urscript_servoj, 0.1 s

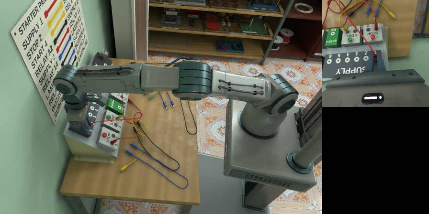R joints -35 61 -42 57 37 77 -8, 691 195 956, -5 -1 -100, -14 99 -1, 10. Torso joints 535. Base. Camera 366 653 1692, 9 -63 -77, -98 -20 6
servoj([-0.6124, 1.0622, -0.7367, 0.9887, 0.6430, 1.3473, -0.1446])
rq_move(231)
set_torso([0.535])
set_base([0.000, 0.000, 0.0000])

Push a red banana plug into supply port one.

servoj([-0.6012, 1.0778, -0.7317, 0.9672, 0.6471, 1.3442, -0.1419])
rq_move(255)
set_base([0.000, 0.000, 0.0002])
